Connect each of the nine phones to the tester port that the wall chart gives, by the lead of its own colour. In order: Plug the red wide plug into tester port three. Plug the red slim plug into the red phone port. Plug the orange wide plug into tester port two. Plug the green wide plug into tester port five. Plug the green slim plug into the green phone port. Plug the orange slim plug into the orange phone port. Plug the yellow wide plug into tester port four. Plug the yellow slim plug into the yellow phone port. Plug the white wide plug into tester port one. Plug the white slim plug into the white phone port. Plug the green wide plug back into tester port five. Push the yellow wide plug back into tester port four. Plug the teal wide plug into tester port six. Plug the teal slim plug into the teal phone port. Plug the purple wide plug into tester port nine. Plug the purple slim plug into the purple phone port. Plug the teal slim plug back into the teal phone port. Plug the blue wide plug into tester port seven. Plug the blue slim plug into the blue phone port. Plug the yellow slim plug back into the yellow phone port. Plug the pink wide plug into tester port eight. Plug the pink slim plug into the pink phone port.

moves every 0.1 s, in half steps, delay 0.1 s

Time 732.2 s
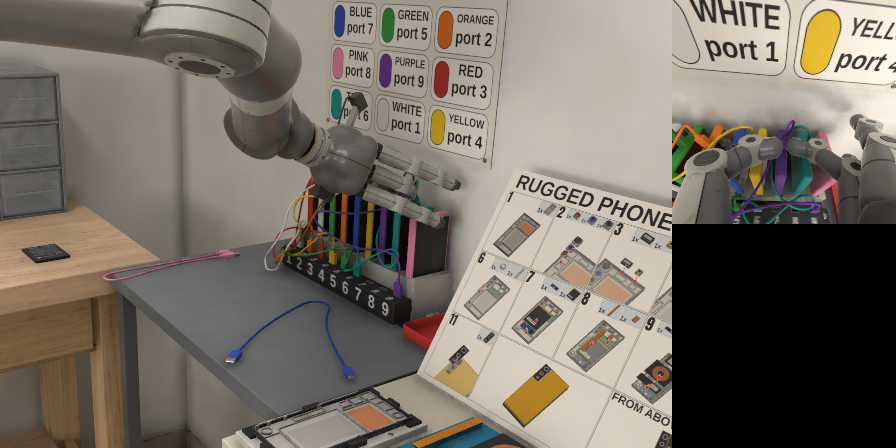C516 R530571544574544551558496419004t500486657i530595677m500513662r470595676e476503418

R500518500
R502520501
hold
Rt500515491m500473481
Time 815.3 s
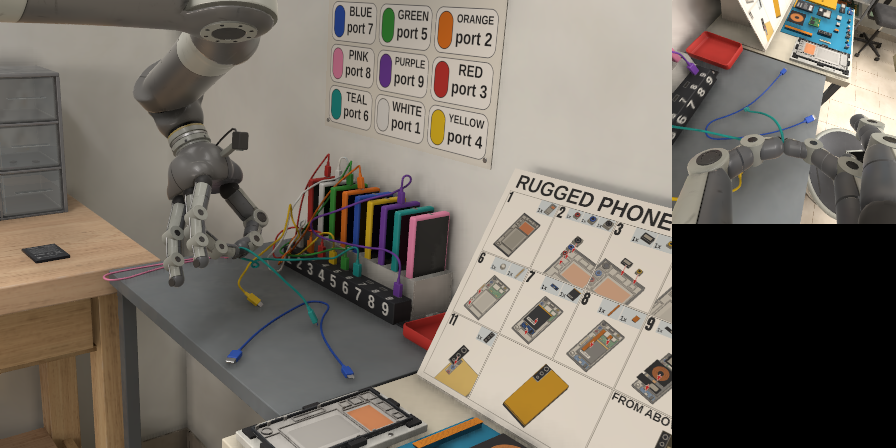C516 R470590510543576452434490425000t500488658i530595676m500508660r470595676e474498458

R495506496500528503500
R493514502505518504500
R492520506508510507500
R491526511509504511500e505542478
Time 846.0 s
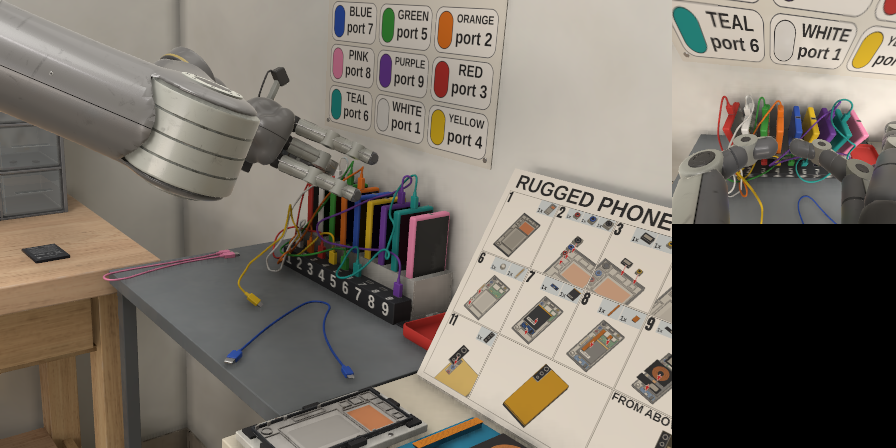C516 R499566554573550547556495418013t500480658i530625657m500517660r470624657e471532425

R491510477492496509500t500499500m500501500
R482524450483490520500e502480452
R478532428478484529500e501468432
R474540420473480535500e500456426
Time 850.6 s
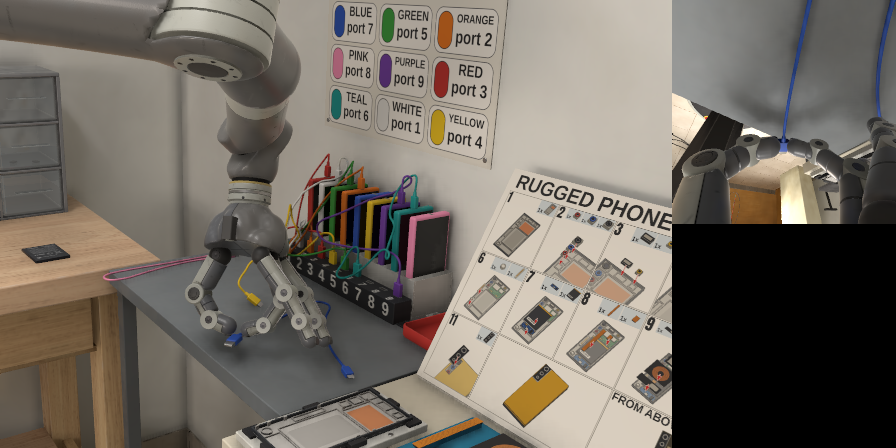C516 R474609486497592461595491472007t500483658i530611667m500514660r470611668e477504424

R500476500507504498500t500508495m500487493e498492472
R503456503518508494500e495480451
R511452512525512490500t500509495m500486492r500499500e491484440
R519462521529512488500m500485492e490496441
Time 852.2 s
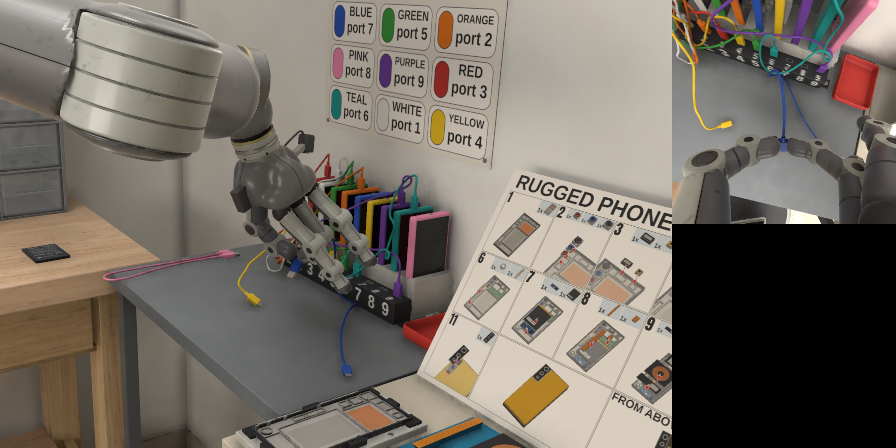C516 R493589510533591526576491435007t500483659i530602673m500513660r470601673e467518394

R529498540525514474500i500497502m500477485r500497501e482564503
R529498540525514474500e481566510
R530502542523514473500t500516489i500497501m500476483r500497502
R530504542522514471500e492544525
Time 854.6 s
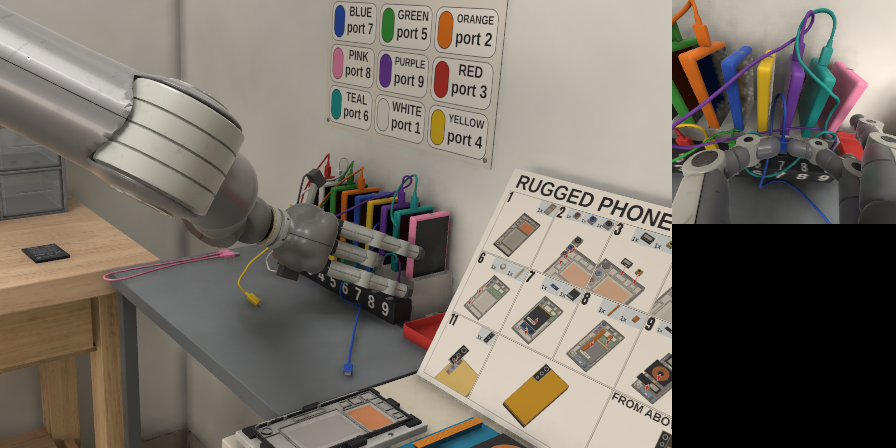C516 R518599537576539551559490420007t500483659i530594676m500513660r470595676e469532411

hold
R499500502
hold
hold
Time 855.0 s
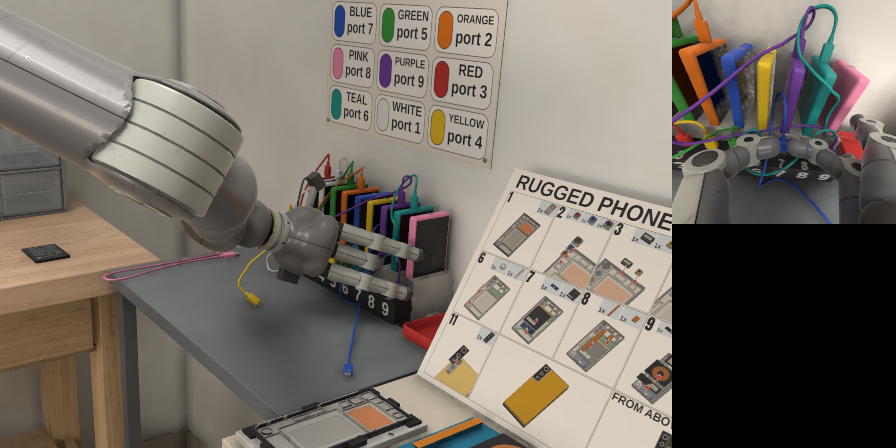C516 R518599536576539551559490420007t500483659i530595676m500513660r470595676e469532411

R500504500
R502506501
R502506501
R502506501
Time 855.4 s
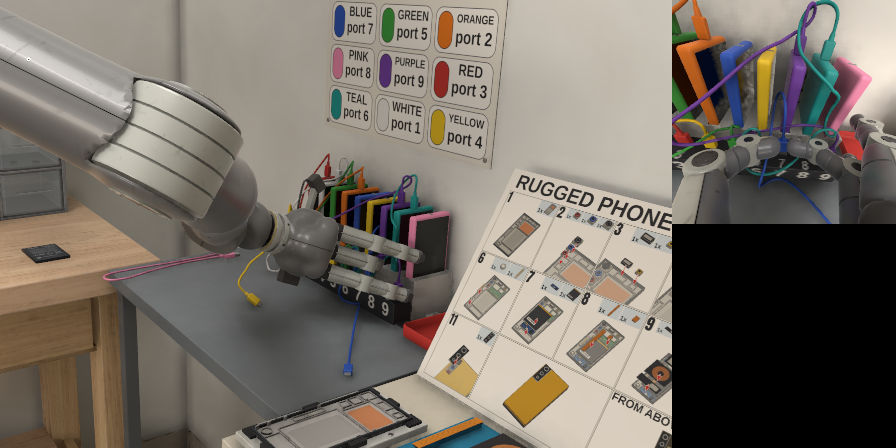C516 R518600537576539551559490420007t500483659i530595676m500513660r470595676e468532411

R502506501
R502504501
hold
hold
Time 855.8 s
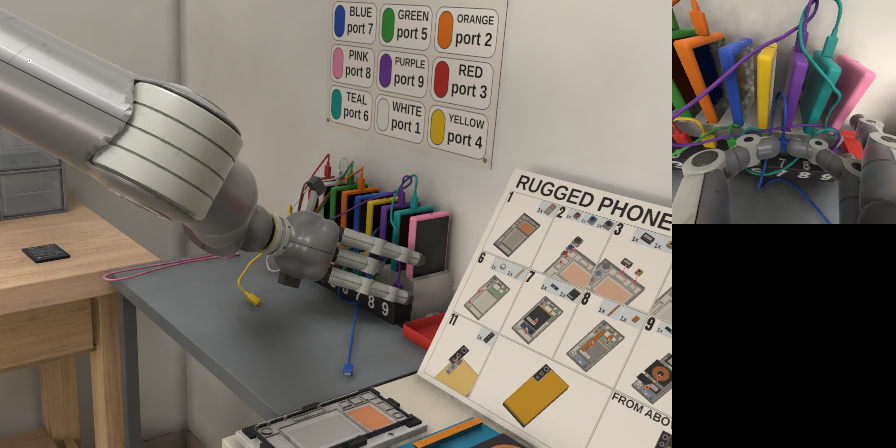C516 R518601537576539551559490420007t500483659i530595676m500513660r470595676e468533412

R500502500
R500504500
R502506501
R502508501
R500510500
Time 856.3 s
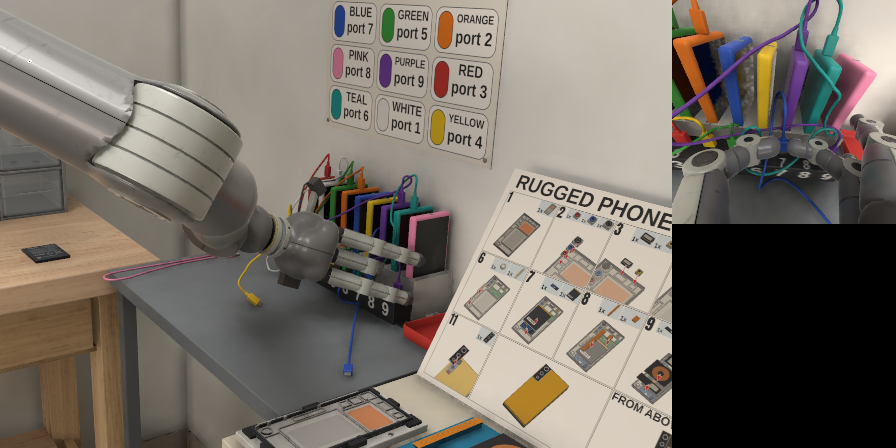C516 R518601537576539551559490420007t500483659i530595676m500513660r470595676e468533412

R500512500
R502514501
R502514501
hold
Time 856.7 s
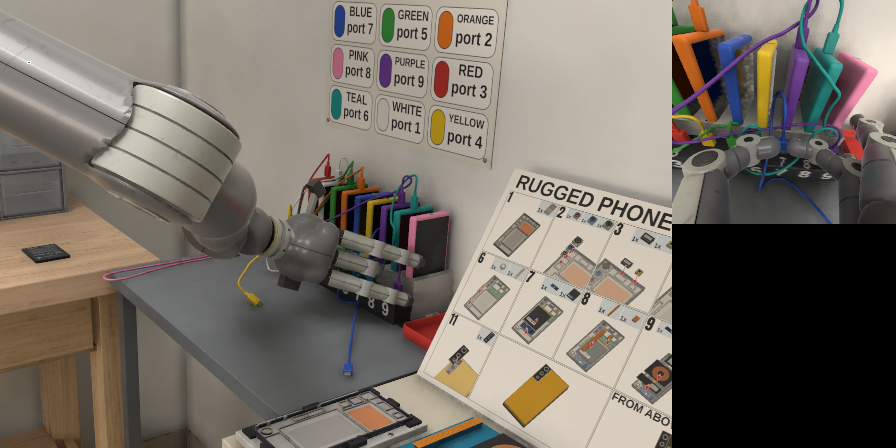C516 R518602537577538551559490420007t500483659i530595676m500514660r470595676e468533412

hold
R502516501
R501518498
R501518498
R503520500
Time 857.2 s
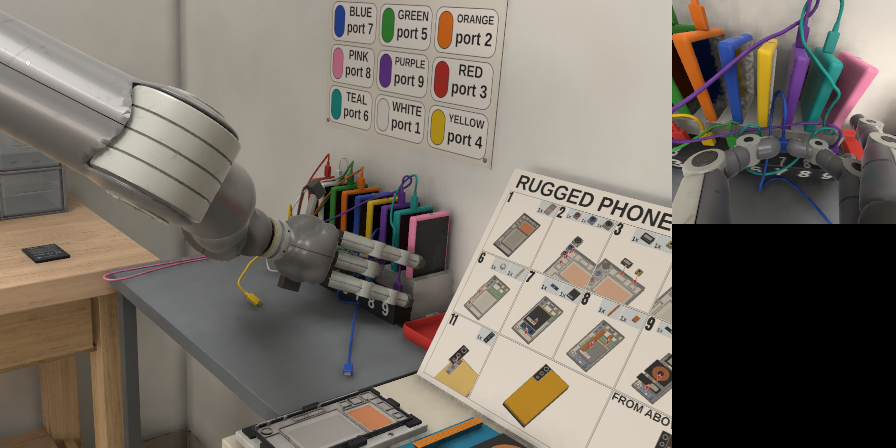C516 R518602537577538552559490420007t500483659i530595676m500513660r470596676e468534412

R503522500
R503522500
hold
hold
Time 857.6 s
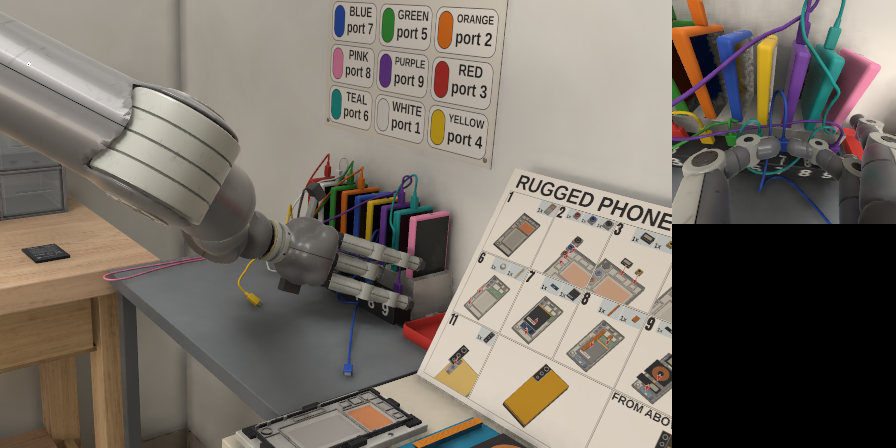C516 R518603537577538552559490420007t500483659i530595676m500514660r470597675e468534412

R503518500502500504500
R504518498506500505500
R503518497508500507500
R503518497506500508500
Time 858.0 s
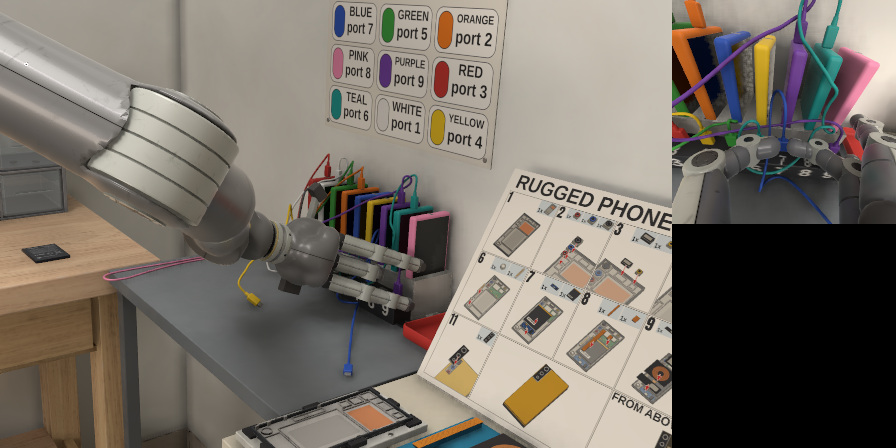C516 R519603537576538553559493420007t500483659i530595676m500513660r470599674e468534411

hold
hold
R500510500m500475484
R500504500t500513492i500508496m500481488r500503498
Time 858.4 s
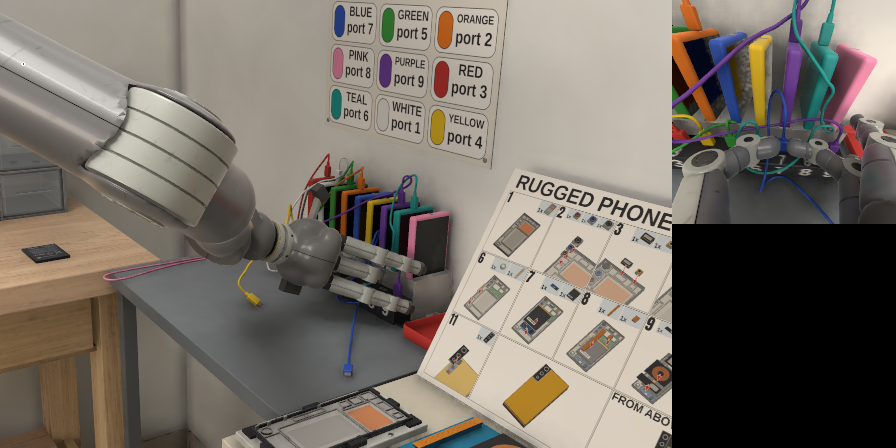C516 R519603536575539554560495420007t500483659i530595676m500513660r470599674e468534410

R500502500t500505496i500519490m500493495r500506497
Rt500499498i500522486m500502499r500516490
Rt500498499i500520486m500503500r500516490
R497500497i500514489m500504500r500516489
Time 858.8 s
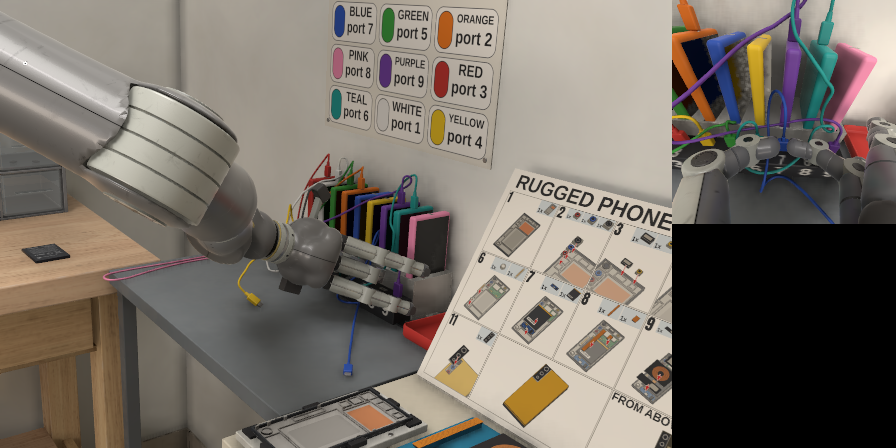C516 R519603536575539553560496420008t500483658i530614666m500514660r470610668e468533410

R485490490497496503500r500512491
R473482479493490508500m500501500
R470476474485482514500
R471472475480476517500e524386478
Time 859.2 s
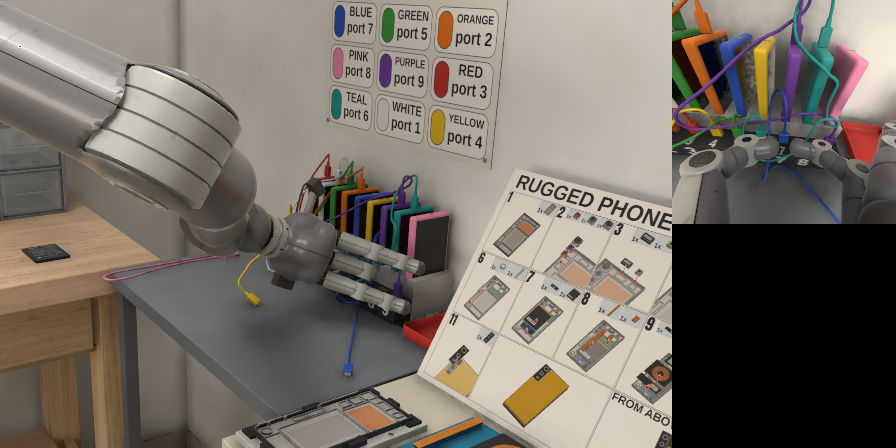C516 R514601533570544556564496423012t500482658i530624658m500517660r470624658e469529407

R476472476479474519500e518378482
R478474473476474519500e514372493
R481474473476474519500
R488476471476476516500
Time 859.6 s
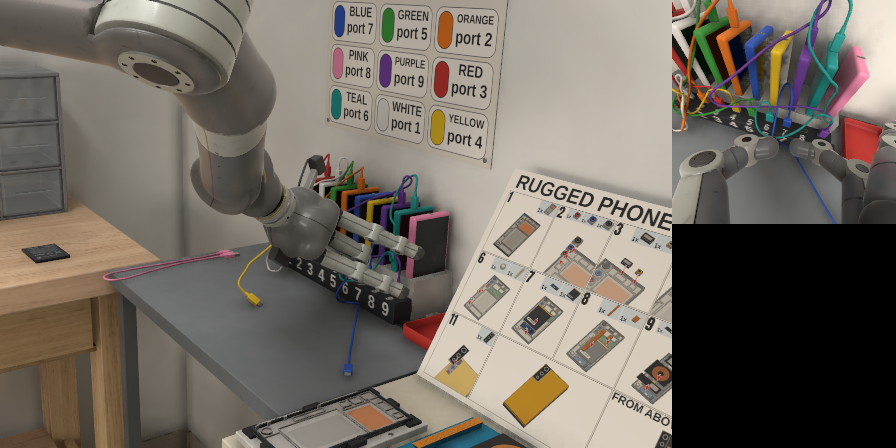C516 R509595527552562559578493438012t500481658i530624658m500517660r470624658e472504403

R496478468475476513500
R499482465474476512500
R504484461474476512500
R505484460472474511500
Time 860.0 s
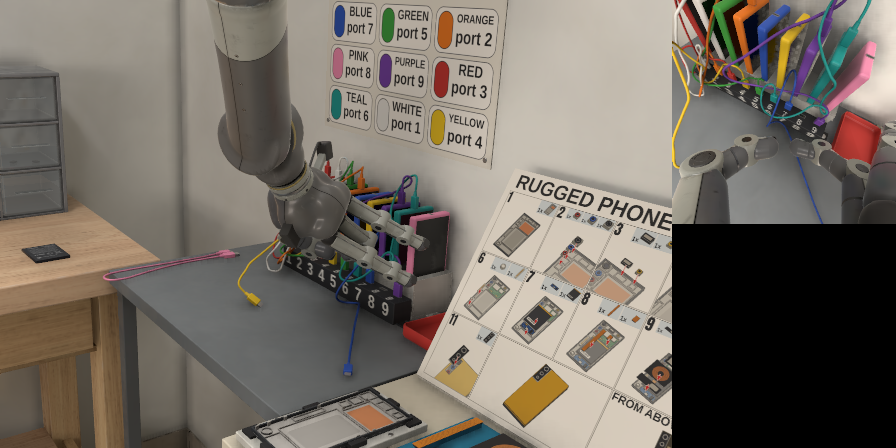C516 R507592519536576554588491454012t500481658i530624658m500517660r470624658e472474411

R507486461472474511500
R509488462472476508500
R510488461472476505500
R508492457469474502500e445442632
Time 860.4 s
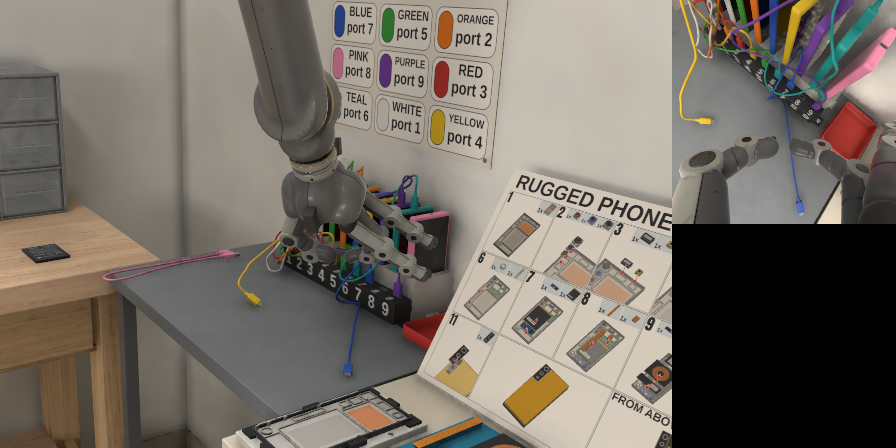C516 R508590510521588543596490474012t500481658i530624658m500517660r470624658e464448433

R508498451465470501500e450464623
R507504446460468500500e455482617
R509508444457466498500e458496607
R506516444458464493500e463508598
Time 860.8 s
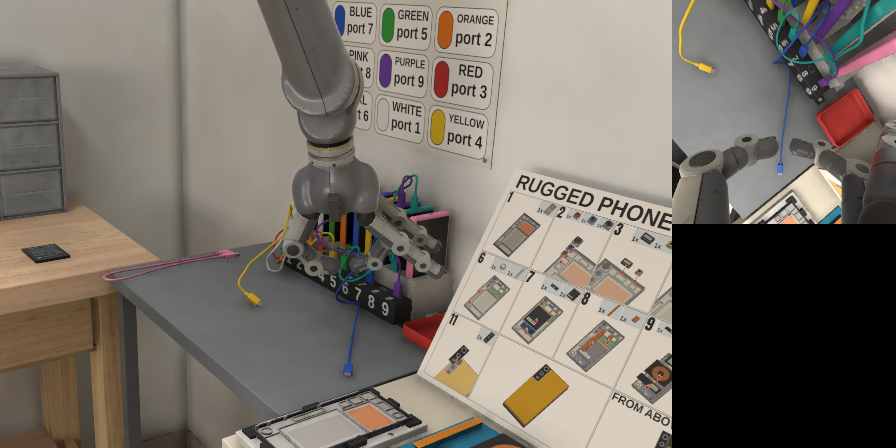C516 R509590498513596523599487500012t500481658i530624658m500517660r470624658e454440457

R504522446458464490500e467516593
R504526446458464488500e466522592
R505530449459466483500
R502536454463466482500
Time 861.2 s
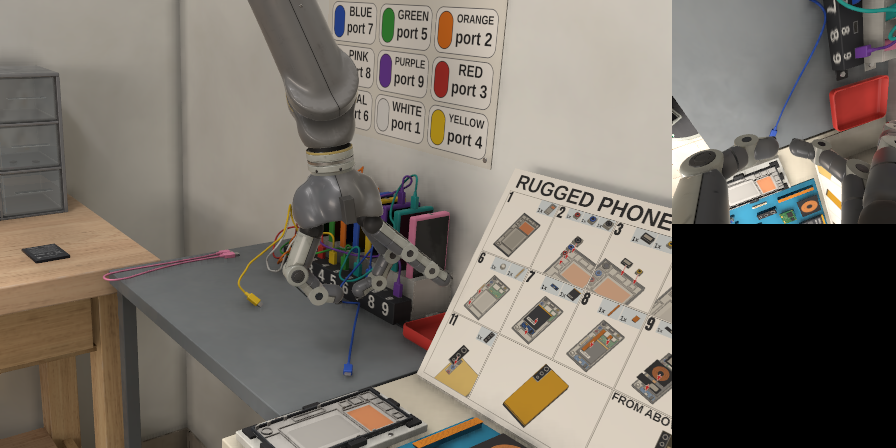C516 R510596485518598498594484531012t500481658i530624658m500517660r470624658e448443475

R501538462467468483500
R500538469472474484500
R500540484479482487500
R498538496488488492500
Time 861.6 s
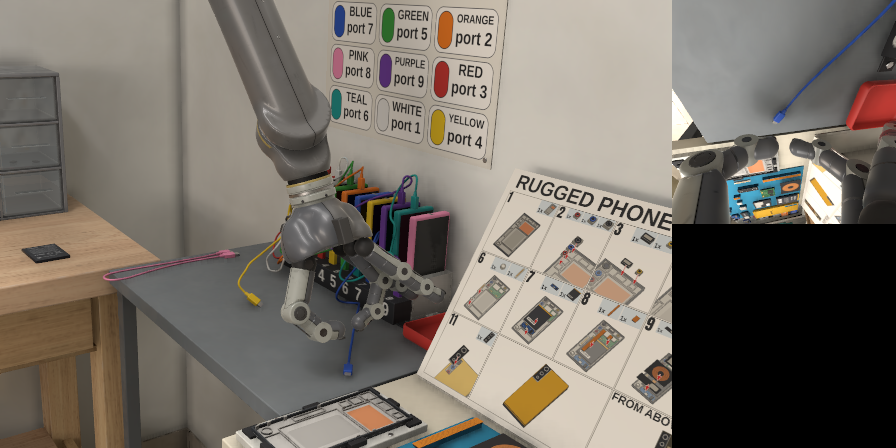C516 R511604477531593482583483554012t500481658i530624658m500517660r470624658e441452492

R500522500
hold
hold
R499502504507502501500t500502500m500499500
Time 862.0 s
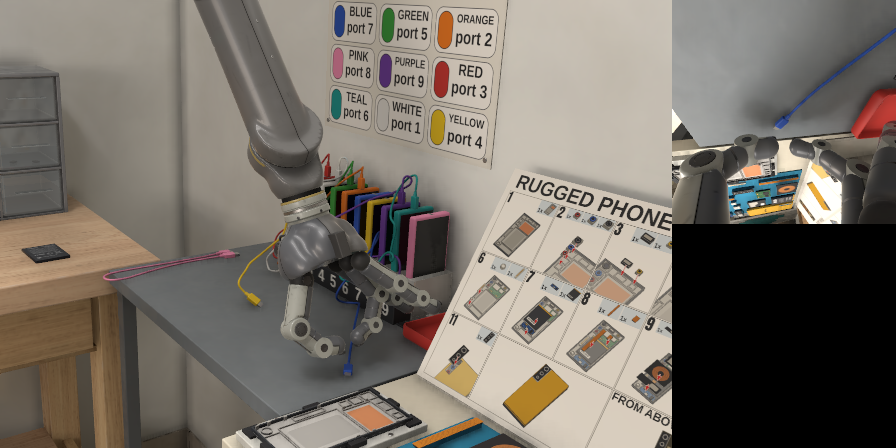C516 R511608476534592480580483557012t500481658i530624658m500517660r470624658e440458498

R501506511516502506500t500502499m500498499r500501499
R501508514523504510500t500505498i500498502m500492497r500498501
R503506518526506512500t500501499i500500499m500498499r500501499
R503504518528504513500t500504498i500498502m500494497r500499500
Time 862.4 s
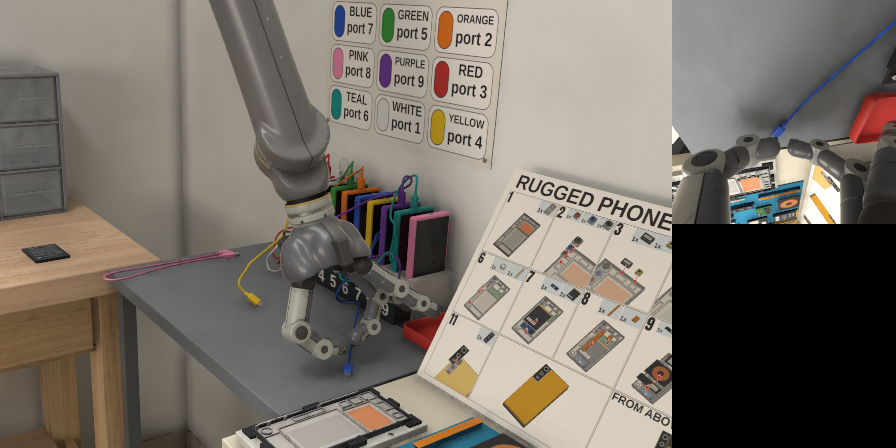C516 R510610479529595491583480552005t500484657i530623658m500513658r470621661e447455488

R504504517528504511500t500500501i500502498m500500501r500504496
R504506511520504507500t500502499i500500499m500495498r500501499
R502508507512502505500t500499502i500504496m500503503r500506495
R500514506i500505496
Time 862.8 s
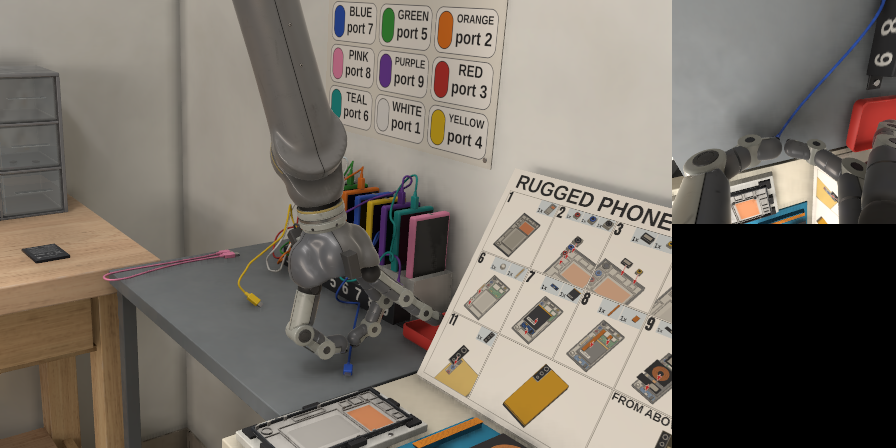C516 R511611483522597506586478547001t500485656i530620661m500510657r470618663e458452469

R499518502i500505496r500505496
R500520500i500505496r500503497
R502518501i500501499
hold
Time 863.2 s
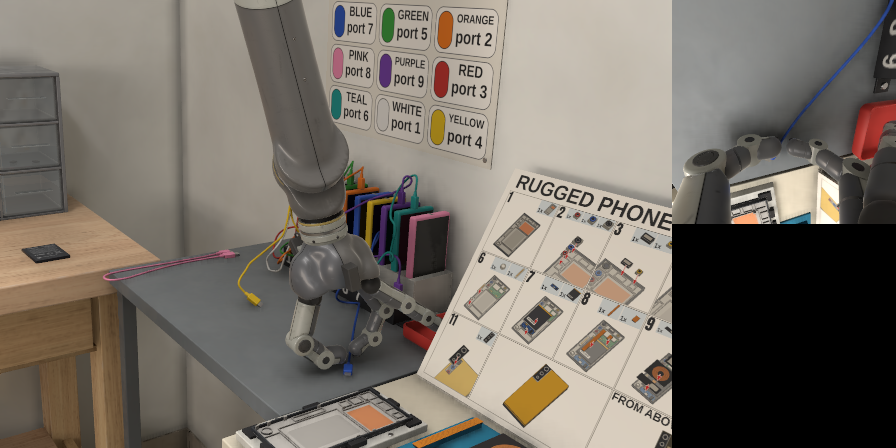C516 R511615483522597507586478546005t500484658i530624658m500513660r470624658e461455466

hold
R498500499
hold
Rt500505500m500496500
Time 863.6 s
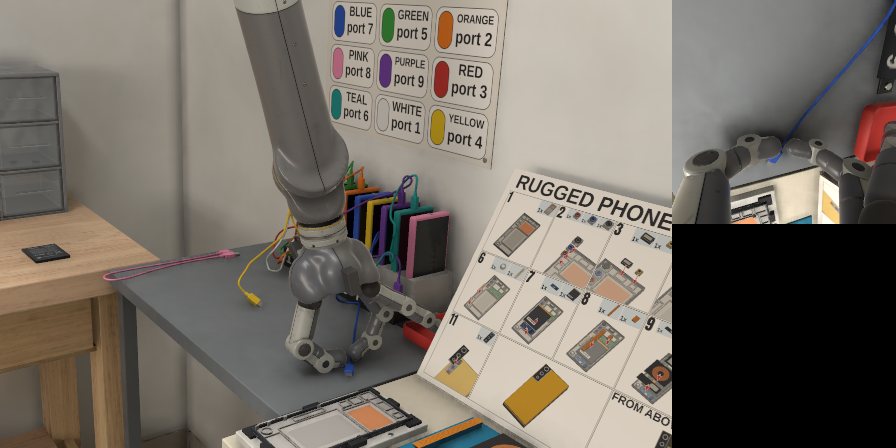C516 R511616483522597507586478546005t500484658i530624657m500513660r470625657e461457466

Rm500495500
Rt500505500m500495500
Rt500500499m500499499
Rt500502498i500497502m500496497r500496504
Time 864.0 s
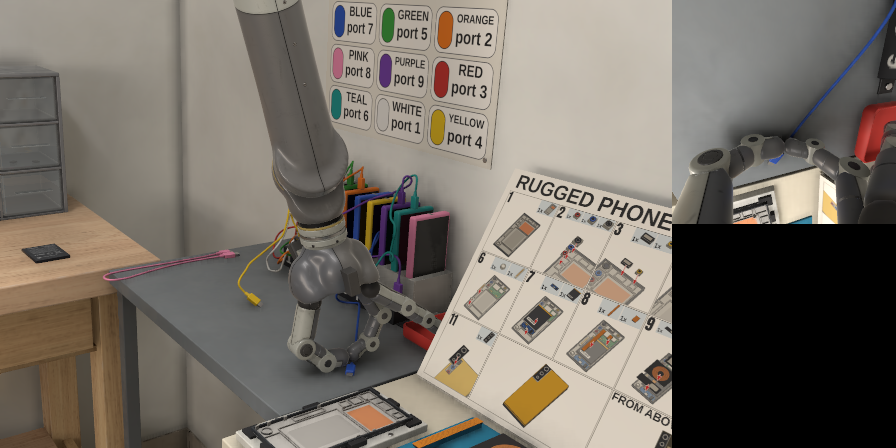C516 R511616483522597507586478546000t500489658i530624657m500509661r470625657e461457466

Ri500495505m500497498r500493506
Rt500503499i500493506m500495498r500493506
Rt500502499i500492506m500497499r500494505
Rr500494504
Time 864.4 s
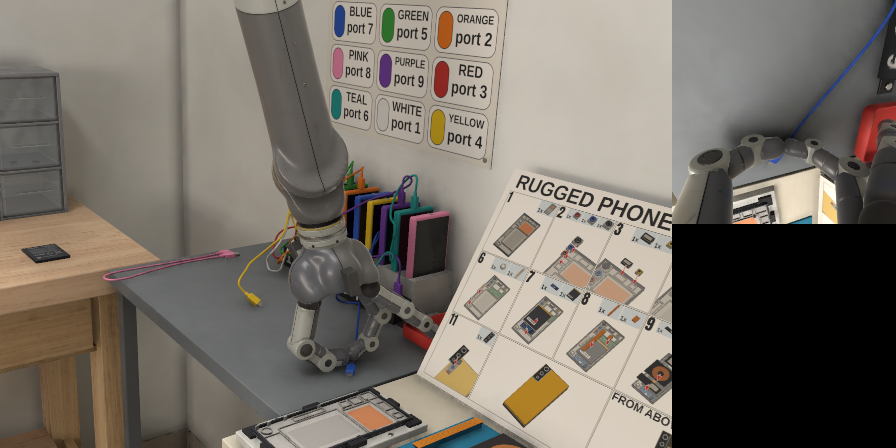C516 R511616483522597507586478546000t500489657i530619662m500508659r470619662e461457466

Ri500496503r500496503
R500496500i500496503r500497502
R497482503500502500500r500496502
R490466505500504500500r500497502
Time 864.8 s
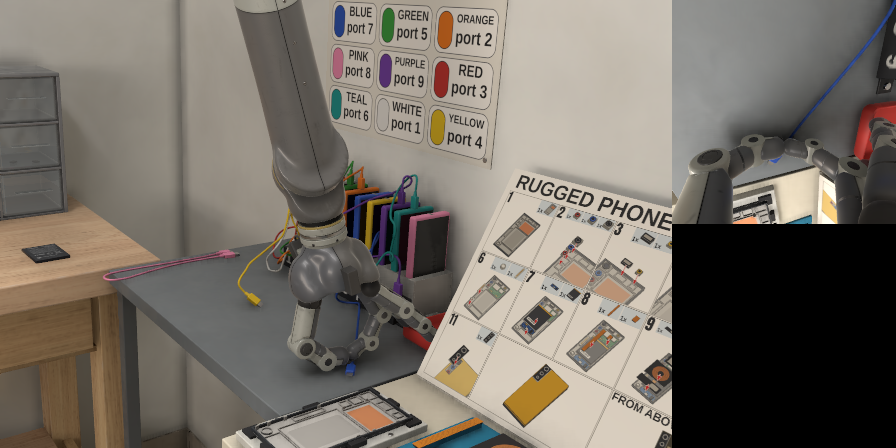C516 R511615483522597507586478546000t500489657i530612667m500508660r470614666e461456466

R480468511500510500500r500498501
R470480516500514500500t500501499m500498499
R463492521500516500500
R459498523500518500500
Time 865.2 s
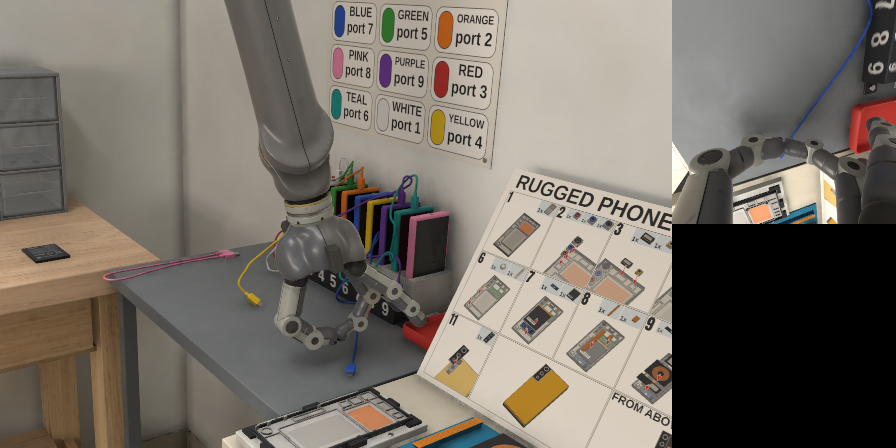C516 R506609486522597506589477538000t500489657i530611668m500508660r470610668e456450470

R459500523500518500500
R459502523500518500500
R463506518499516502500
R472508518500512500500m500499499
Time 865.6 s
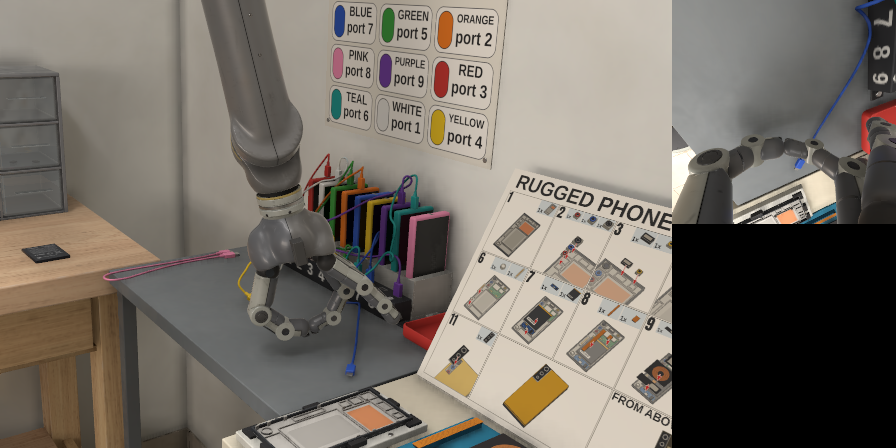C516 R497610491523597503594477525000t500489657i530611668m500508660r470610668e450449479

R478514513498510499500
R484520507498508499500
R486524507500506500500
R489522506m500498499
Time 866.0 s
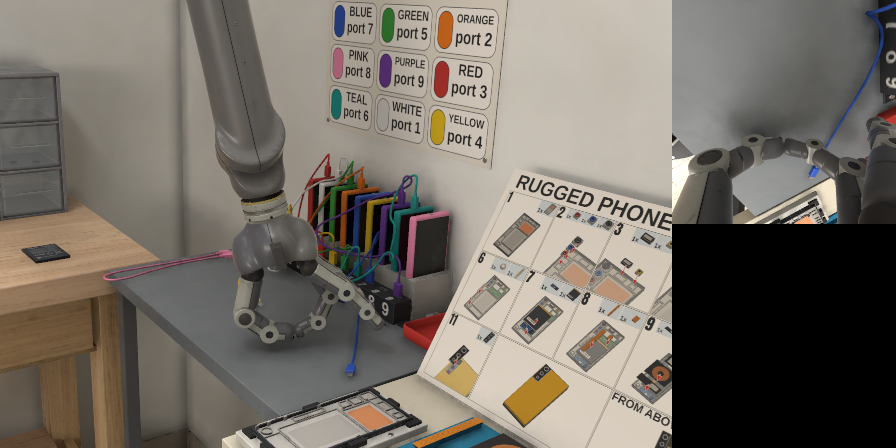C516 R492613493523597501596477518000t500489657i530611668m500509659r470610668e446451486

R495512503500502500500
hold
hold
R500500500
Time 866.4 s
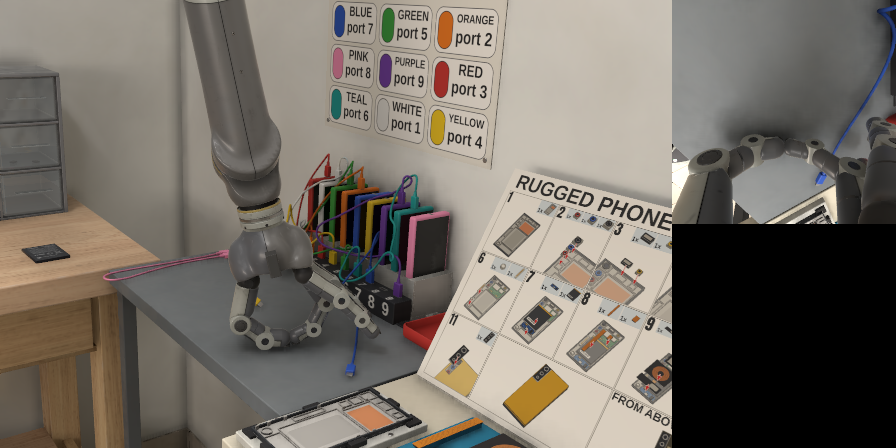C516 R491615494523597500596477517000t500489657i530611668m500509659r470610668e446454488

hold
Rt500499500i500503497m500501500r500504498
Rt500495500i500510493m500505500r500510493
Rt500492501i500513490m500508501r500513490
Ri500510492
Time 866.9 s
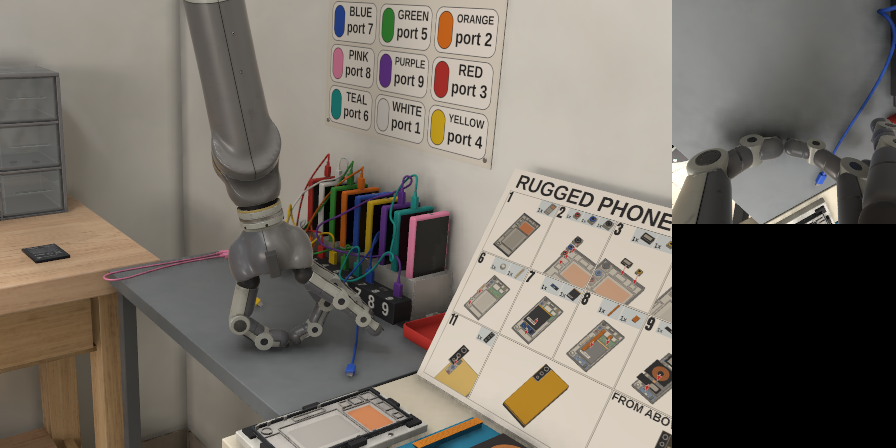C516 R491615494523597500596477517002t500486657i530618663m500512659r470617663e446454488

Rt500496500
Rt500499500i500504496m500501500
hold
Ri500504496
Ri500503497
R500498500499502502500
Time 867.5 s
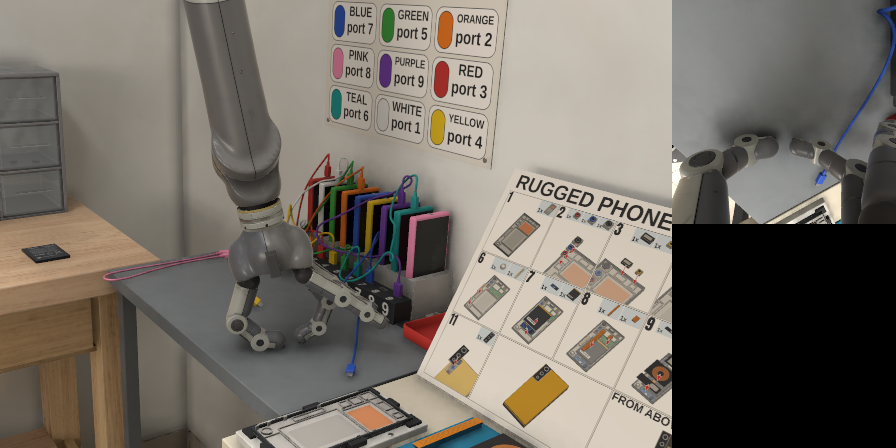C516 R491615494523597500596477517012t500481658i530621660m500517660r470624657e446454488

R499494502490510502500
R500488503483520504500i500503497
R499482507478526505500e417528590
R500480506470530504500e413540589
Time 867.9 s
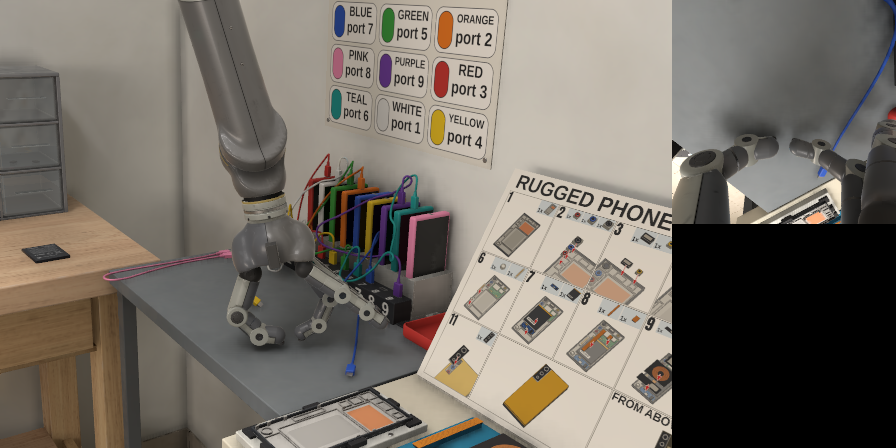C516 R491614494520597490598481509012t500481658i530620661m500517660r470624657e439455497

R503478503468536504500i500503497e421558583
R503476500465540507500
R500480497465538510500i500503497
R498488490465538513500i500503497
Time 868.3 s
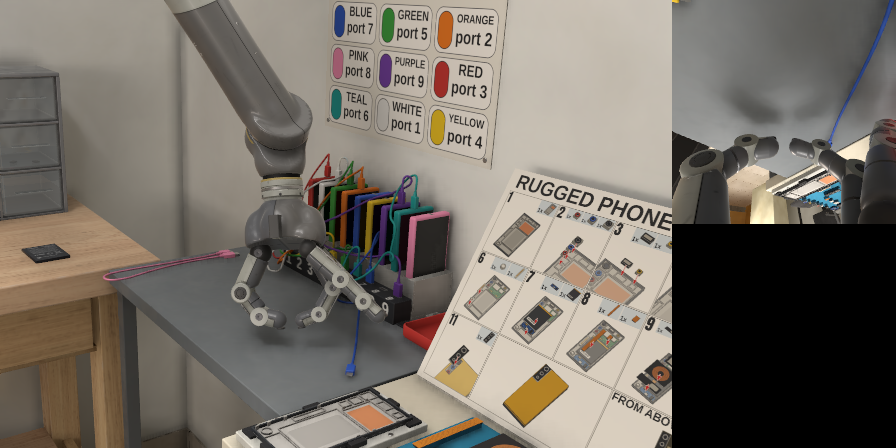C516 R491609494509593464598485485012t500481658i530618663m500517660r470624657e424466513

R498496487471534512500i500503497
R499504489478526510500
R499506492486516507500
hold
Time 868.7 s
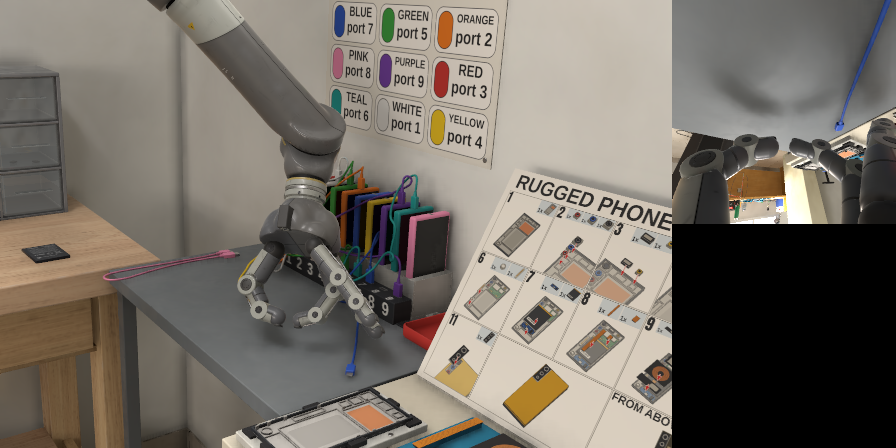C516 R490608491491584447593488466012t500481658i530616665m500517660r470624657e425480517

Ri500506495
R500500500499500502500
hold
Ri500505496
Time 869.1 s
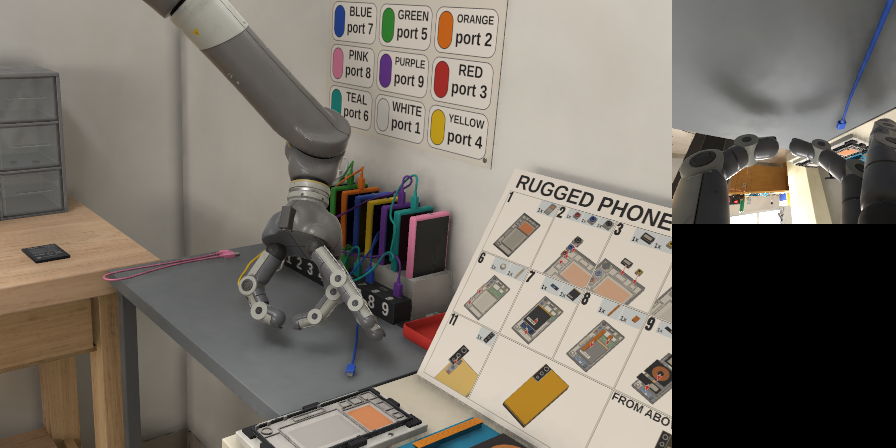C516 R490608491490583445593488465012t500481658i530618663m500517660r470624657e426483516

R501500496503494500500t500498500i500505496m500502500
R505498491508482499500i500505496
R512494486514470499500i500504496
R518492482520462499500
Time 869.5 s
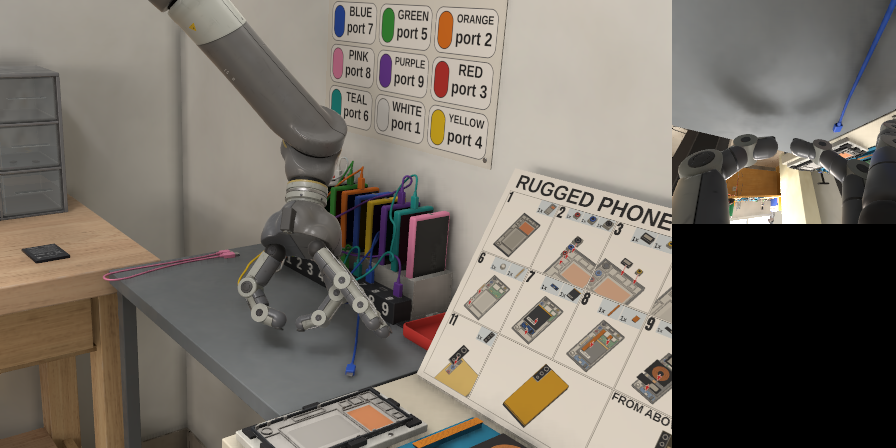C516 R491608490495585448596490473014t500480658i530623659m500518660r470624657e426480516

R521494479520456499500i500503497
R522494477521454497500
R521494476523454498500
R521492476523456498500i500504496
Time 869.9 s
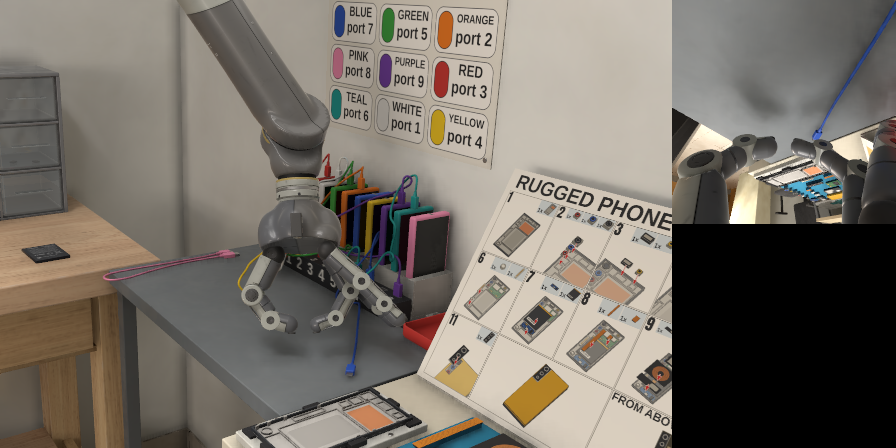C516 R496607485511592463599491506015t500480658i530622659m500519660r470624657e428466511

R522494477523456498500
R522496477521456500500
R521496481518460500500i500503497
R521498484517470499500
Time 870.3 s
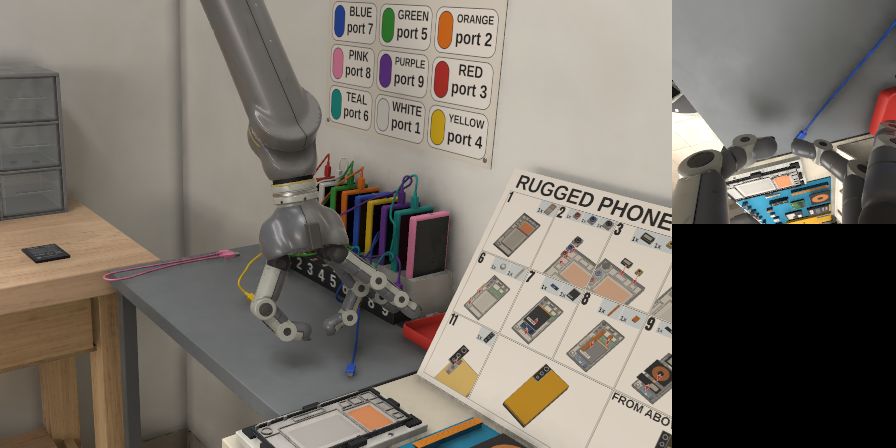C516 R501606481520597484592487537015t500480658i530622660m500519660r470624657e440453495

R526502488513480500500i500503497
R530506489509486502500
R535510490504492501500
R533512492504494501500i500503497
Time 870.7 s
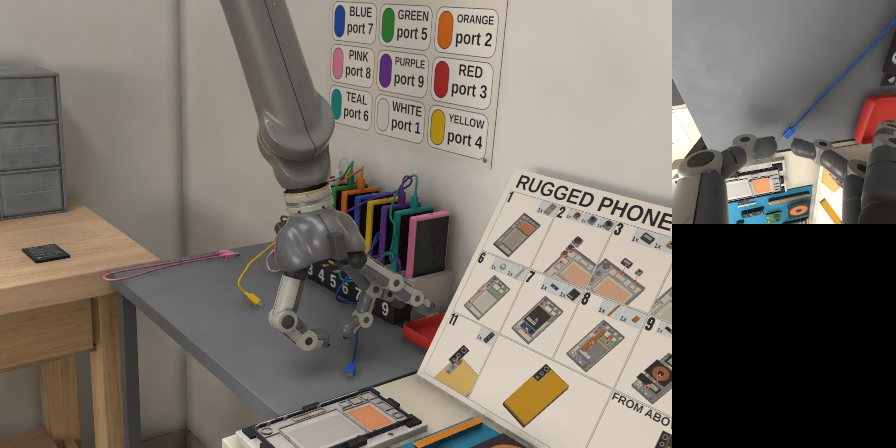C516 R507607478522597495585484550015t500480658i530621660m500519660r470624657e450449479

R525508495
hold
Ri500503497
hold
